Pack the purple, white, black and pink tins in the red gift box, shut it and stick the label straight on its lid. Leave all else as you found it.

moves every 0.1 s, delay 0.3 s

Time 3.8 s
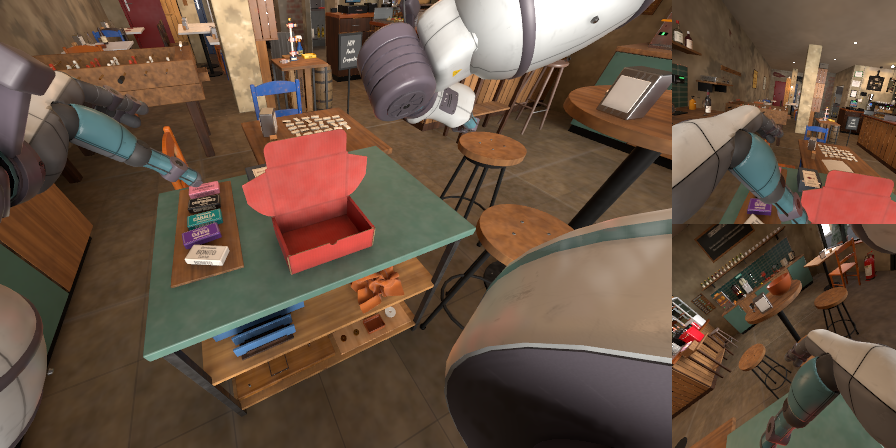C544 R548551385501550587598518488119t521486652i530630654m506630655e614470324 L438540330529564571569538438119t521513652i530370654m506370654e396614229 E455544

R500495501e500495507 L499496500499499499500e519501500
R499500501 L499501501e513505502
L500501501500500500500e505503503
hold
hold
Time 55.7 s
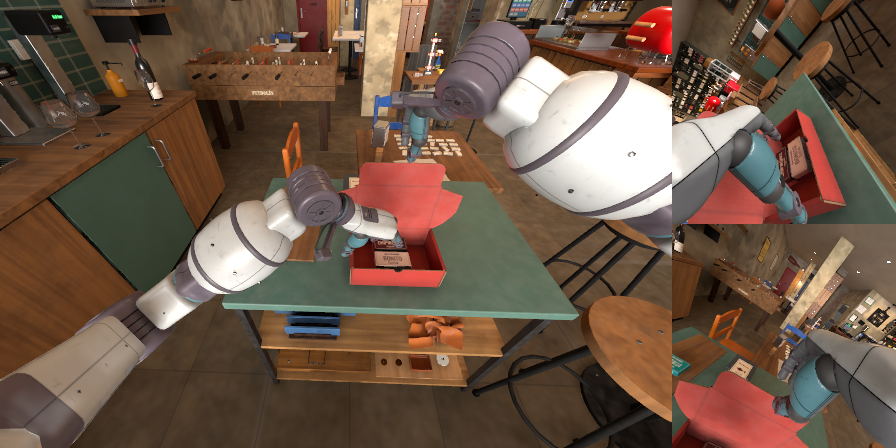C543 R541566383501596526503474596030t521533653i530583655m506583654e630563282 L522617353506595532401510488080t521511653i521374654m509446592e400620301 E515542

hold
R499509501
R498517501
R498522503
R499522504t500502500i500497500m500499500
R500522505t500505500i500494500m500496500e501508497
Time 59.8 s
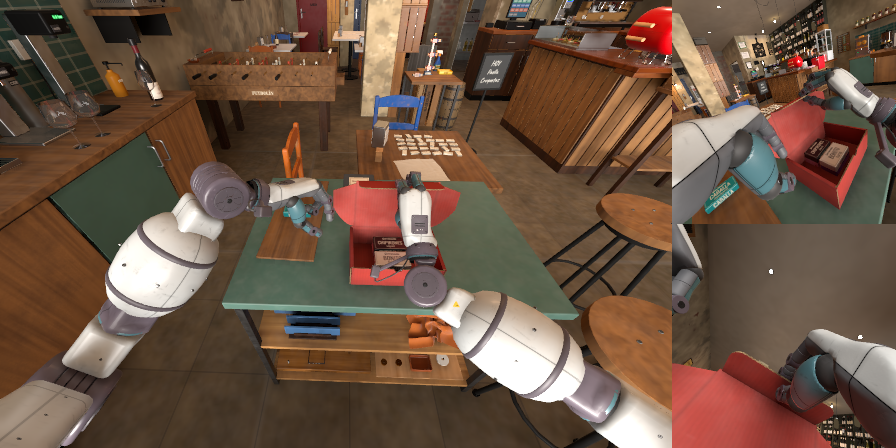C543 R540592380503512599500401512000t522549653i532566655m506567654e626616247 L490605363544590505448530420015t522468653i523419654m508445593e383629276 E515542

hold
hold
hold
hold
L500501502
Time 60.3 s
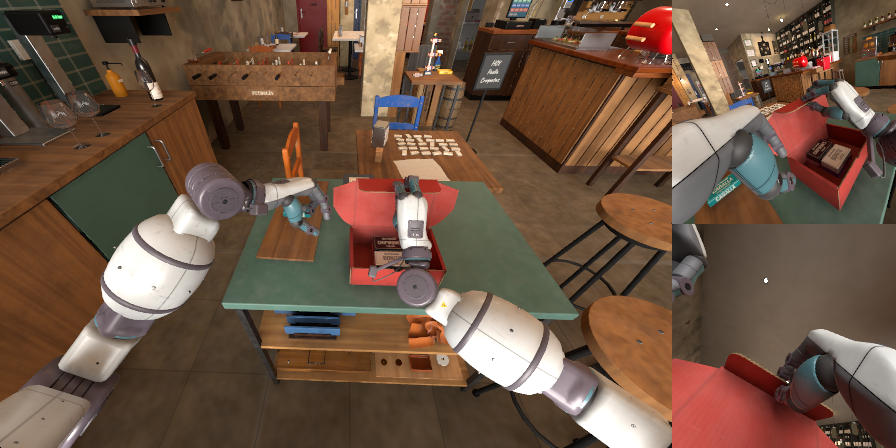C543 R541595383503505600501400505000t523548653i533565655m506566653e624618249 L489604363545589505450529418015t522467653i523417655m509445593e382630275 E515542

hold
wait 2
R499499498496500499500t500511497i497491497m500498499 L498499502499498499500
R499495495492500500500t500501500i500499500m500499500 L497499504497496498500
R499490491488500500500t500499500i501500500m500501500 L497498505497495497500
R499487489485500500500i501501500 L497498506497495496500
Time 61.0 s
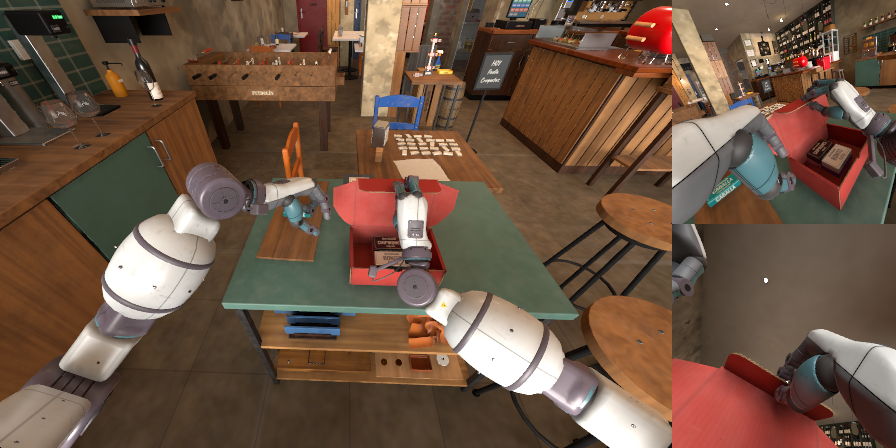C543 R541595383503505600501400505000t523548653i533565655m506566653e624618249 L489605363545589505451529418015t522467653i523417655m509445593e383630275 E515542

R499484490483500500500t500500499m500501499 L497497507496494496500
R499485491482500501500t500499499i500501499m500501499e514480505 L496497508495493495500
R499486491483500501500t500495500i500506500m500505500e514477509 L496496509495493495500
R499486488485500500500t500490500i500512499m500510501 L496497509495493495500
R501484479489500501500t499488500i498513499m500512501 L496497509495492495500
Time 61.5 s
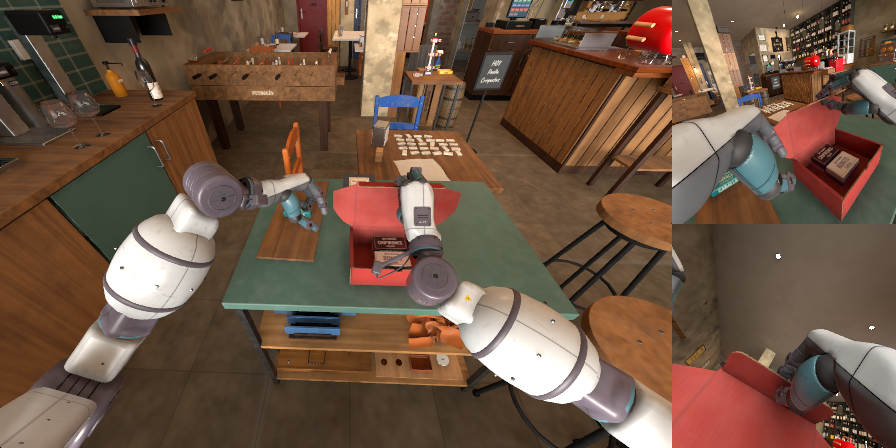C543 R540589378503530595501405530002t522546653i534568656m506568653e629614247 L487603366551586504461527412015t522467653i523417655m509445593e385631275 E515542

R505482473494499502500t499490501i497510500m500510501 L496496508496492494500
R519486479493498505500t499496500e523479483 L496495508496492494500
R532491490489497509500t500499500e530469479 L496496508495492495500
R540494499487496512500i499500500e532465475 L496497509495492495500
R542496502487496512500e530464474 L496497509495492495500
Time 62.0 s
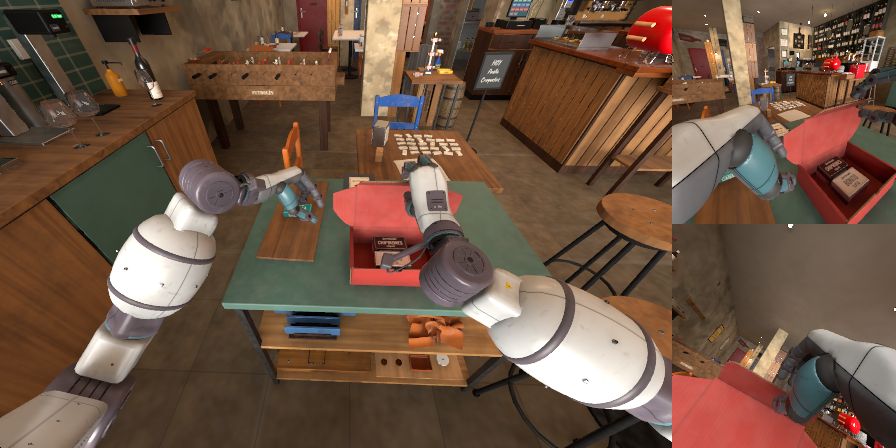C543 R542582367501549587502413549029t521533653i531583655m506582654e636604247 L486601371559580504476522405015t522467653i523417655m509445593e389634274 E515542

R541496502487497512500e527463475 L496496509495492494500
R540495502486497512500 L496496508495492494500
R540496502486496512500 L496497508495492495500
R539498503486496512500 L496497509495492495500
R535501505487496512500 L496496509495492495500
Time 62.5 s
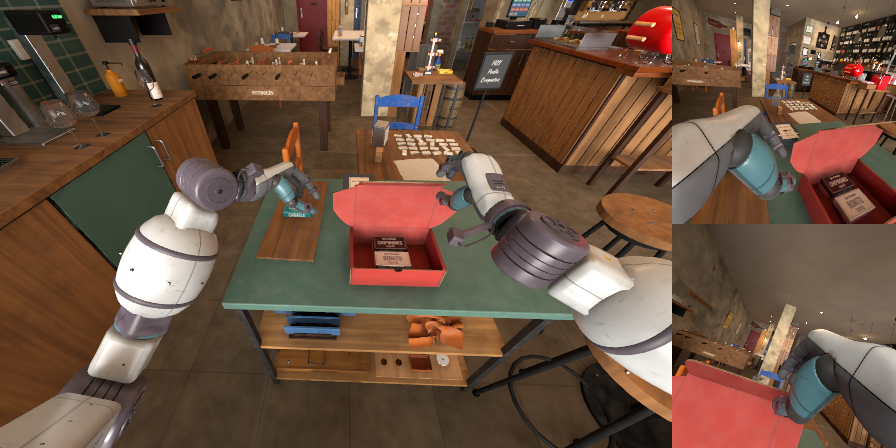C543 R562581366484566573516429568030t521533653i530583655m506584655e652586235 L483598376567574506492514401015t522467653i523417655m509445593e393637275 E515542

R531504507487496512500 L497497509495493495500
R526508510486497512500 L501500509496494495500
R522511513486497512500e504480503 L504504509496494496500
R517515515487496512500e502484507 L506506508497495497500
R514518517487496512500 L508506508498496498500
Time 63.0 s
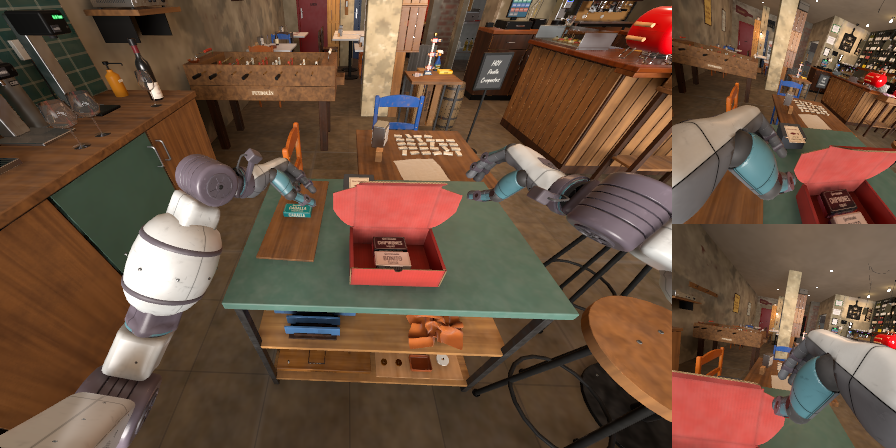C543 R579582368463576553523452585030t521533653i530583655m506584655e660570224 L482596381573568509507505400015t522467653i523417655m509445593e399639276 E515542

R511521518487497512500 L509507507499497499500
R509522519487497512500 L509508505
R508521519487497512500 L509508504
R507519517488497511500 L509507504
R505514513491498508500 L508507503500500499500
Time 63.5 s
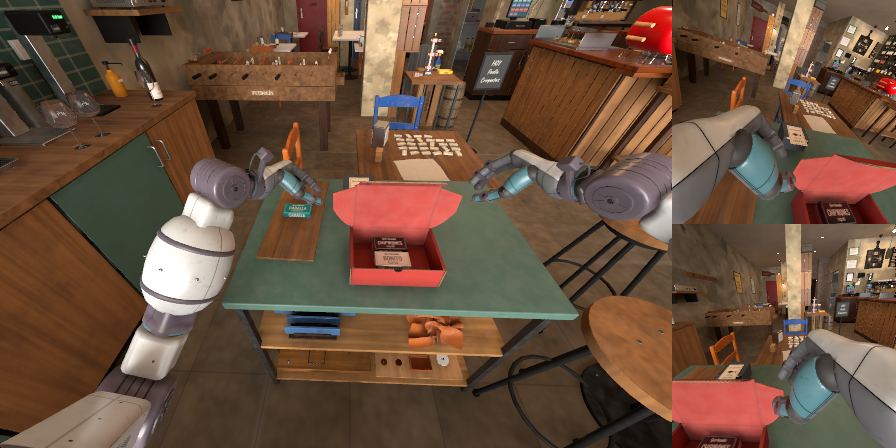C543 R586590375445577533525477594030t521533653i530583655m506584655e661564229 L485599384575565511514500401015t522467653i523417655m509445593e405641276 E515542

R504510508494499505500 L507506503
R502504503 L504503501
R500501501 L502501500
R499500500500500500500
hold
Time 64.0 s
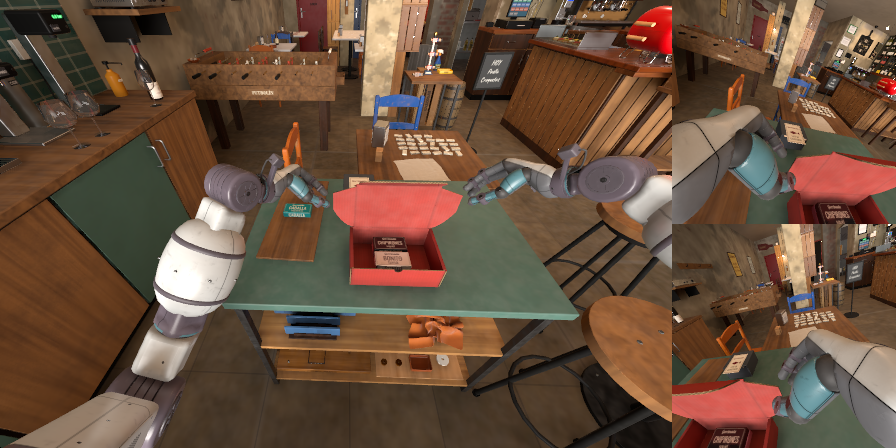C543 R589599382431571516522500598030t521533653i530583655m506584655e657566238 L490603386576564511515500401015t522467653i523417655m509445593e408642276 E515542

hold
R494506505500497500500 L507506504500502500500
R487513509500495500500i500497500m500498500e493505515 L514512508500503500500t500499501i501503500
R484518510500496500500t500504501i500494500m500495500 L518516508500503500500t500496500i501506500
R484516507i500494500 L518515505t500495500i501506500
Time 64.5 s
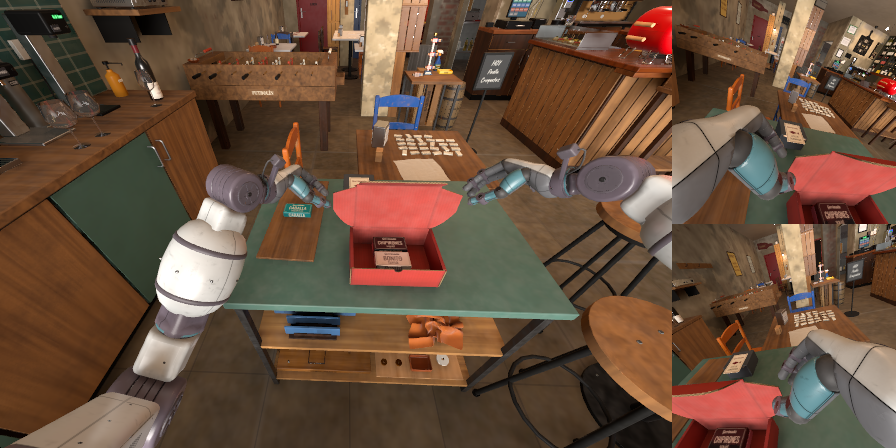C543 R589599383431571515522500598030t521533653i530583655m506584655e657567239 L491603387576564511514500401015t522467653i523417655m509445593e409643276 E515542

R486514503t500504500i500494500m500495500 L516513502t500495500i501506500
R487512501t500506500i500494500m500495500 L513510500t500496500i501506500
R492508500t500506500i500494500m500495500 L508506499t499496500i500506500
Rt500505500i500493500m500495500 L502502500t499496500i500506500
Rt500506500i500493500m500495500 Lt500495500i501506500
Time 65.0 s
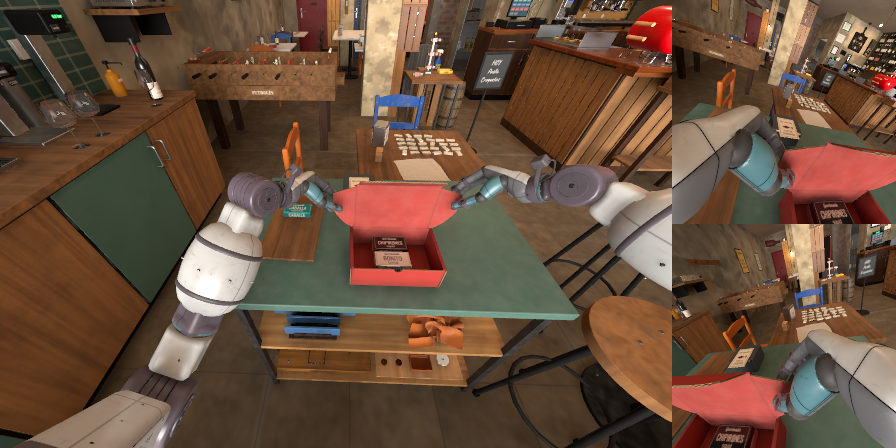C543 R581607386430571512517500599019t522537654i530575655m506577655e653570245 L499611389576564508511500401006t522462653i524425655m509445593e414644277 E515542

Rt500506500i500494500m500495500 Lt500495500i501506500
Rt500506500i500496499m500495500 L500500500t500495500
Rt500501500m500495500 Lt500495500
R500500499500501500500t500504498i500495498m500499499 L500500500500498500500t500499499i500502499
R500500498500504500500t500509497i500493498m500499498 L500500498500496500500t501495498i501507498m500500499
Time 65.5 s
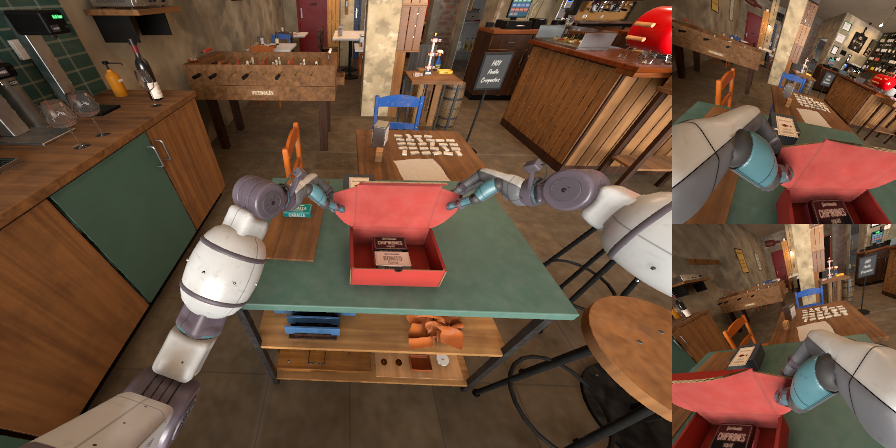C543 R579608386430571512517500599002t522546654i530566656m506569655e653571245 L501612389576564509511500401000t521455653i525433656m509445593e415644276 E515542

R500501496500508500500t501514495i499491497m500498498 L501501495500492500500t501491497i502511497m500501496
R499500493500512500500i499491497 L501500493500488500500t501488496i502513495
R498501491500516500500 L502500491500484501500i502512496m500500496
R498501490500518500500m500496498 L503500490500482501500t501488496i502512496m500500496
R497501490500518500500e502507491 L503501489500481500500m500500496e526511484
